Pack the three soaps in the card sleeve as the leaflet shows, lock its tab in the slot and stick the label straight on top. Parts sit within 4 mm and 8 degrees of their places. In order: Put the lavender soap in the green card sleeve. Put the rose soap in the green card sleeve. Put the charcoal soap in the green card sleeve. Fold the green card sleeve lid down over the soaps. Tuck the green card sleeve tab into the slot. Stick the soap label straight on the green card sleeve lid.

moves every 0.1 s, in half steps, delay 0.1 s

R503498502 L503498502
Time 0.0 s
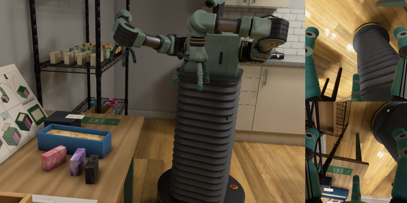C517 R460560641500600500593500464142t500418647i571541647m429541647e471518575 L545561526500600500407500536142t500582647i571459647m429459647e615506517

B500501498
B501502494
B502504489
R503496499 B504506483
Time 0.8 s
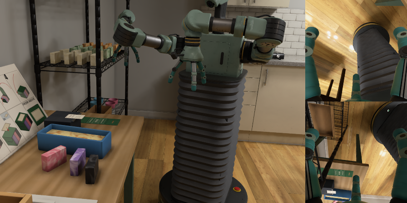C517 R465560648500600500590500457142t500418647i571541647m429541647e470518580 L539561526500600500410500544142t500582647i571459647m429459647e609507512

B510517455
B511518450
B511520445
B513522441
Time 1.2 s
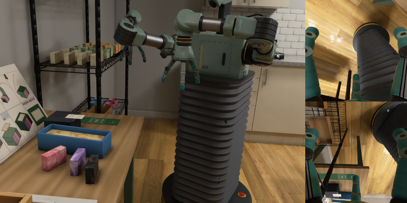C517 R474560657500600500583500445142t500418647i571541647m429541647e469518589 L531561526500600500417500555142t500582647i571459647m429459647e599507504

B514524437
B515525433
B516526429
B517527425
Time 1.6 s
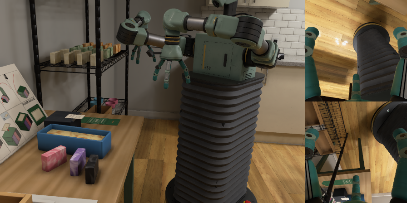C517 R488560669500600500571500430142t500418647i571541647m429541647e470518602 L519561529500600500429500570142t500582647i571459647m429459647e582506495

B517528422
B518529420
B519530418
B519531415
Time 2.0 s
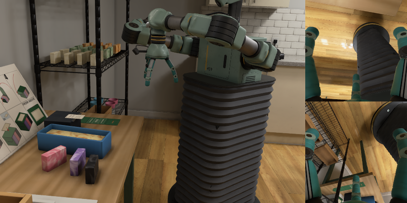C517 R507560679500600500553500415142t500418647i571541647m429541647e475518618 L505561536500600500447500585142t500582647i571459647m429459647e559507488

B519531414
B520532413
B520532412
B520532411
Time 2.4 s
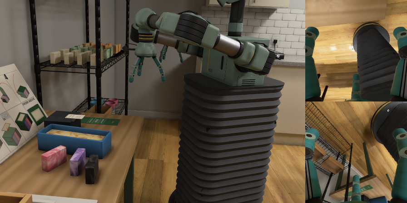C517 R531560685500600500530500405142t500418647i571541647m429541647e484518634 L493561547500600500470500595142t500582647i571459647m429459647e533506487

B520532412
B520532412
B520531413
B520531414
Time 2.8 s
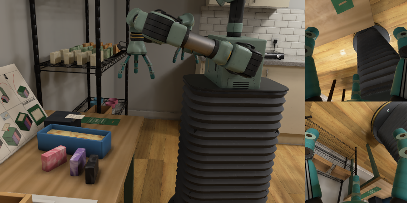C517 R556560684500600500504500400142t500418647i571541647m429541647e497518647 L483561560500600500496500600142t500582647i571459647m429459647e506506492

B519531415
B519530417
B518529420
B517528423
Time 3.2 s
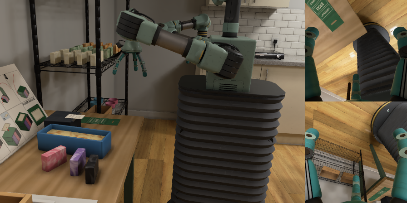C517 R578560677500600500480500402142t500418647i571541647m429541647e513518656 L478561576500600500520500598142t500582647i571459647m429459647e483506504

B516527426
B516526429
B515525432
B514524436
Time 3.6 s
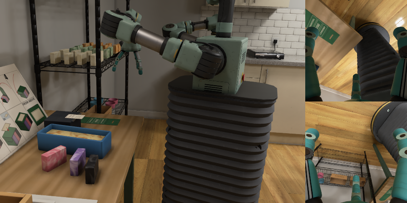C517 R596560667500600500459500409142t500418647i571541647m429541647e528518660 L476561590500600500541500591142t500582647i571459647m429459647e465506519

B513522441
B512520446
B511518450
B510517455
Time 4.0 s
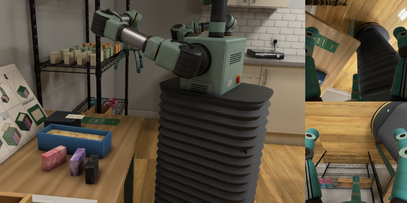C517 R608560657500600500444500417142t500418647i571541647m429541647e540518662 L477561600500600500556500583142t500582647i571459647m429459647e454506533

B508515460
B507513466
B506511471
B505509477
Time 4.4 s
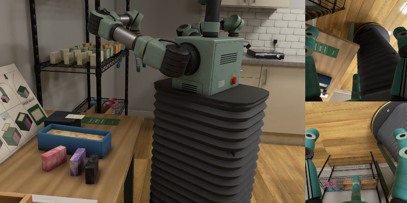C517 R615560649500600500435500424142t500418647i571541647m429541647e549518661 L478561608500600500565500576142t500582647i571459647m429459647e448506544

B503506483
B502504489
B501502494
hold
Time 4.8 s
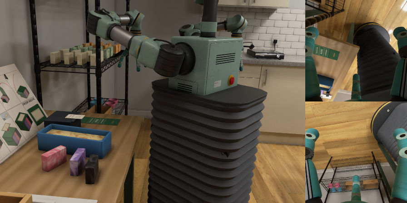C517 R618560645500600500432500427142t500418647i571541647m429541647e553518660 L479561610500600500568500573142t500582647i571459647m429459647e445506549

hold
hold
hold
Re498520503
Re503528507
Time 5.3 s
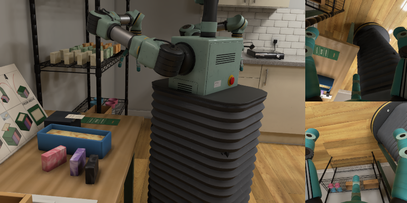C517 R618560645500600500432500427142t500418647i571541647m429541647e553518660 L479561611500600500568500573142t500582647i571459647m429459647e445506549

R499496497498498496500 L501496494504504498500t500495500i495503500m505503500
R496488500486494484500 L503490488512520488500t500488500i489506500m511506500
R490478501471486466500 L504484474525540478500t500488500i490506500m510506500
R477466503453480439500 L503468453546564463500t500490500i491505500m509505500
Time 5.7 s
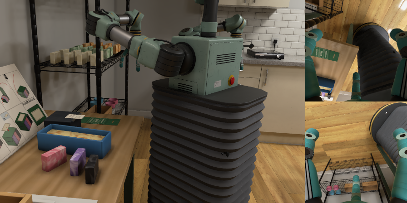C517 R618560645505600496433500426142t500418647i571541647m429541647e553523661 L480560610503600503573495569131t500574647i563463647m437463647e444507548

R466460505438476418500e400690434 L503454429567580452500t500494500i497502500m503502500
R456460506433478403500e420728416 L502436405588578448500t500495500i496502500m504502500
R449464507433480394500e451734400 L500422388598562447500t500496500i496502500m503502500
R445470506440482391500e481730388 L503410376594534445500t500501500m504502500
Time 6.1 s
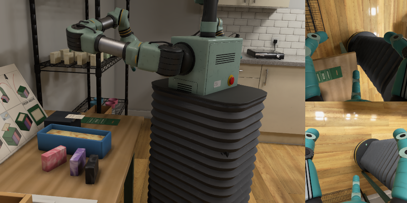C517 R614553646551580467444502417142t500418647i571541647m429541647e538549652 L481552600536587532586456523115t500565647i557467647m443467647e430520526

R443476505445480390500e513718379 L508402371584510439500t500499500m502501500
R437480504452480387500e547706376 L512396381564486426500t500501500i498502500m502501500
R431484505457478385500e579690375 L511390397541472413500t500495500i492505500m507504500
R427490505464476382500e608672376 L506386421519466399500t500499500i498502500m502502500
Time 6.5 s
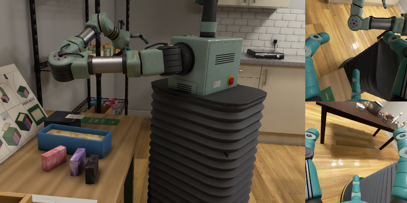C517 R604547646589519459457508410142t500418647i571541647m429541647e538587633 L483535580562547563565425491110t500564647i554469647m446468647e426542491

R421494506470472384500e636650384 L498386442502464389500t500493500i493504500m508505500
R416496503476464382500e663628393 L484386465490466382500t500501500i504497500m496498500
R410498502480458383500e686600409 L470390480483470377500
R401502498486450381500e705572428 L456396492479476373500
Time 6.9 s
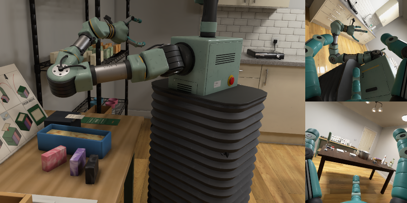C517 R590543647585452478482514403142t500418647i571541647m429541647e559614613 L482516571563505578510401498102t500561647i551471647m449471647e431550469

R392504497489442383500e716540453 L442404500477480372500
R382508494490432386500e716510479 L428418507476482371500
R377510491488428392500e705480510 L418432511476484371500
R379514487488428404500 L415448514478486379500
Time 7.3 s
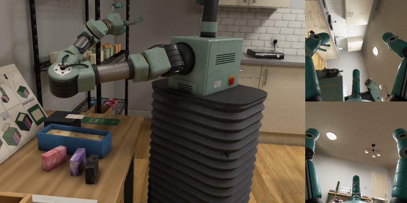C517 R570543648538408504525505403142t500418647i571541647m429541647e594623603 L471500571545475586441420508109t500563647i554468647m445469647e435548460

R384516483487428413500 L415464514478486386500
R383518480487426417500 L411480516479486389500
R378522477484424418500 L406496516476486385500
R376528474480422418500 L406516516474484381500
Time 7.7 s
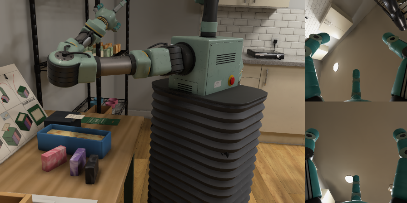C517 R548546645483403516559477423142t500418647i571541647m429541647e621616609 L455494574517466592403476509110t500563647i554468647m445469647e437538454

R376532469476424415500 L409534515471484382500
R383538466474426416500 L419556510467480384500
R390540466473430418500e531388615 L430572504464480389500
R401544466471436417500 L447590496459478393500
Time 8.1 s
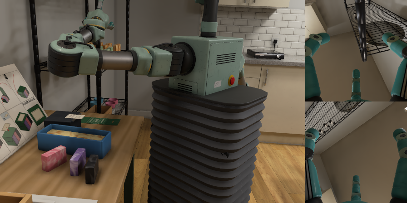C517 R526554640435425510565437458142t500418647i571541647m429541647e634601626 L439500576488480597410544498110t500563647i554468647m445469647e439530452

R412546468469442416500 L461600488456476399500
R432544473471452424500 L477600477457476413500
R451536477474464435500 L491590469458478430500
R465528481479472443500 L500580462463480442500
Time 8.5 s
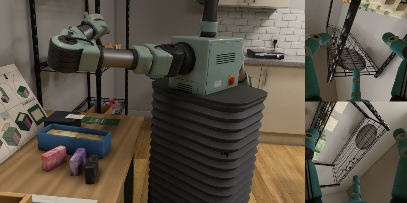C517 R510564634407463494538408489142t500418647i571541647m429541647e635585641 L432517574473514595448581473110t500563647i554468647m445469647e439527451

R472522481482476449500e483522497 L503574457465482450500
R481520481482478452500e476550478 L504570451464482455500
R486520484481482454500 L505568445464482459500
R490522489481486454500 L507566439465482462500
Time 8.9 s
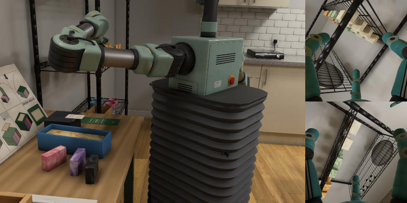C517 R505569631402490483510401504142t500418647i571541647m429541647e633585643 L431531567471541586477584452110t500563647i554468647m445469647e441526449

R490522485480486448500 L511578413458476458500
R492524479477486437500 L512592381450470451500
R497520470477486430500 L512602346443462447500
R503516464477486425500 L511604320443456447500
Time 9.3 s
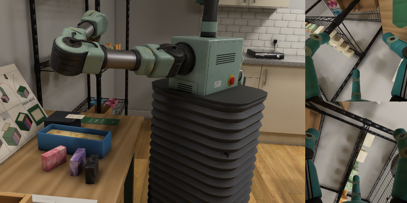C517 R503574628405518474478404516142t500418647i571541647m429541647e628584647 L433546551474568568506572431110t500563647i554468647m445469647e443527445

R506510455483484429500 L512600304448450447500
R508506449490482428500 L511596294454442449500e580566422
R509502440500478430500 L514594288459434452500
R510502434510474429500 L519592287466428456500
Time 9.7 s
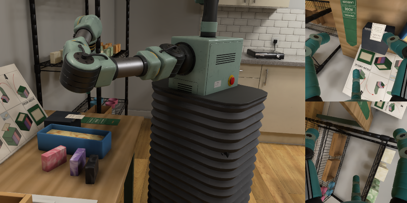C517 R504577620423551463439423520142t500418647i571541647m429541647e616572658 L435564517482590539546542422110t500563647i554468647m445469647e454536432

R509502431525470431500 L529588286471422459500e638554415
R509506428542464434500 L539584285473416463500e653538422
R508510437562458437500 L553576286474412470500e667520429
R507516446577452442500 L565566289473408474500e671504442
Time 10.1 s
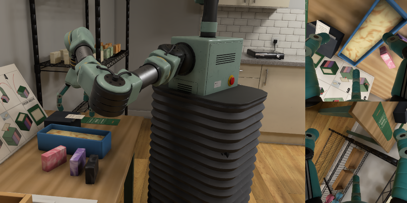C517 R506579608456581462413451497142t500418647i571541647m429541647e590558667 L440579482493598518583516447110t500563647i554468647m445469647e476546418

R505518465578456452500 L567550313474418482500e651490459
R503516480569462463500 L561534350478434487500e624486473
R501510494547476477500 L544516405484458492500e573486488
R503504499525486490500 L526506453490478497500e539490493
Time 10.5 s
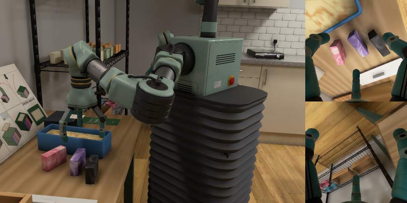C517 R508583602487599494409486461142t500418647i571541647m429541647e558536664 L450588451499600503599501487110t500563647i554468647m445469647e503547410

Le510496499
R503500502503498499500
hold
hold
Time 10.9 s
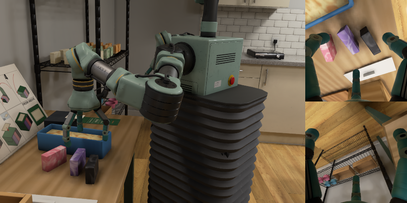C517 R508584603490599501410491457142t500418647i571541647m429541647e551531661 L452589448500600500600500494110t500563647i554468647m445469647e508546409

hold
hold
R504496498 L502494501
R505496499
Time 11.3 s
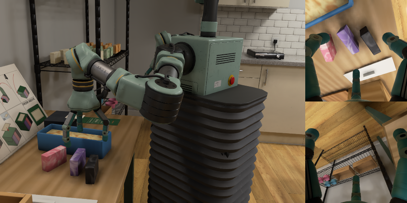C517 R508584603490599501410491457142t500418647i571541647m429541647e551531661 L452589448500600500600500494110t500563647i554468647m445469647e508546409

L503494499
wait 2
R503498499
hold
L503502502
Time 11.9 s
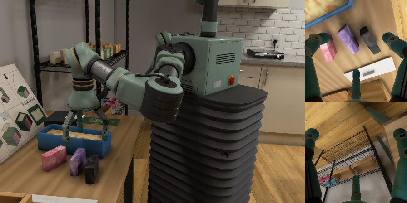C517 R508584602490599501410491457142t500418647i571541647m429541647e551531661 L452588448500600500600500493110t500563647i554468647m445469647e508546409

L504516500
L504534500
L505552499500498500500e505548508
L505564499e508560510
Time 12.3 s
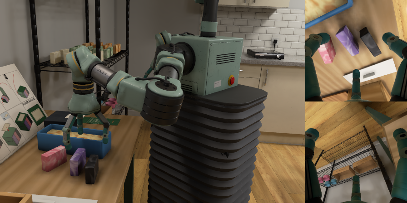C517 R508584602490599501410491457142t500418647i571541647m429541647e551531661 L452592448500600500600500494110t500563647i554468647m445469647e509548409

L505570499e512564512
L504566500e511562513
L503550502
L503532502
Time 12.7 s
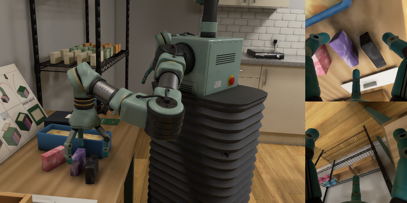C517 R508584602490599501410491457142t500418647i571541647m429541647e551531661 L452604447500600500600500494110t500563647i554468647m445469647e511558411

hold
L503504499
hold
Lt500493500i495503500m505503500
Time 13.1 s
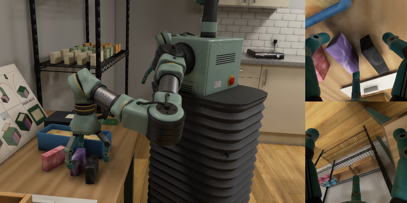C517 R508584602490599501410491457142t500418647i571541647m429541647e551531661 L452607448500600500600500494110t500563647i554468647m445469647e511562412

Li492505500m509505500
Li497502500
Lt500499500i496502500m504502500
Li501499500m500499500
Lt500499500m499499500
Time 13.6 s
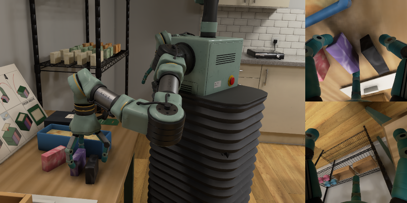C517 R508584602490599501410491457142t500418647i571541647m429541647e551531661 L452607447500600500600500494096t500557647i549472647m452473647e512562412

Lt500497500
Lt500499500i498501500m502501500
Lt500496500i493504500m507504500
Lt500500499i499501500m501501500
Li498501500m502501500
Lt500496500i492504500m508504500
Lt500491500i486507499m514507499
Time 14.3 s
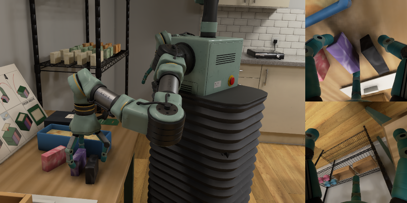C517 R508584602490599501410491457142t500418647i571541647m429541647e551531661 L452607447500600500600500494093t500554646i549472647m453474647e512562412

Lt500490500i485508499m515508499
Lt500503500i498499500m500498500
Lm500495500
Li498496499
